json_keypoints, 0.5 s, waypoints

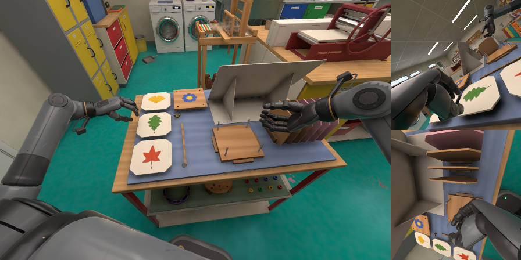R 550 -90 199, 23 96 -14, 9 -17 -98, 16, tips 17 31 123, 25 63 124, 6 63 125, -14 63 121. L 493 422 85, 42 -37 -83, -62 55 -56, 20, tips 17 -28 124, 25 -65 124, 6 -65 124, -14 -66 121. Base. Head 17 48. Camera 125 24 518, 64 20 -74, 30 -95 0
{"right": {"points": [522.8, -205.1, 215.9, 548.8, -86.6, 216.1, 552.1, -92.6, 181.2], "thumb": [17.0, 30.8, 123.4], "index": [25.0, 63.0, 124.5], "middle": [5.6, 62.7, 124.5], "ring": [-14.0, 63.3, 121.2]}, "left": {"points": [442.3, 466.0, 184.8, 480.4, 433.1, 74.0, 505.5, 410.9, 96.6], "thumb": [16.7, -28.2, 123.7], "index": [25.2, -65.0, 124.3], "middle": [5.6, -65.4, 124.2], "ring": [-14.3, -66.1, 121.1]}, "base": [0.0, 0.0, 0.000], "head": [0.304, 0.839]}

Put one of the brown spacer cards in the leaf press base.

{"right": {"points": [492.8, -218.6, 177.9, 560.0, -118.7, 193.7, 549.4, -112.8, 159.9], "thumb": [17.0, 30.4, 123.5], "index": [24.9, 63.2, 124.5], "middle": [5.6, 62.6, 124.5], "ring": [-14.5, 63.2, 121.3]}, "left": {"points": [442.6, 465.9, 184.7, 480.6, 433.1, 73.9, 505.8, 410.9, 96.5], "thumb": [17.3, -28.4, 124.1], "index": [25.0, -65.2, 124.3], "middle": [5.6, -65.5, 124.2], "ring": [-14.6, -66.0, 121.2]}, "base": [0.1, 0.0, 0.001]}
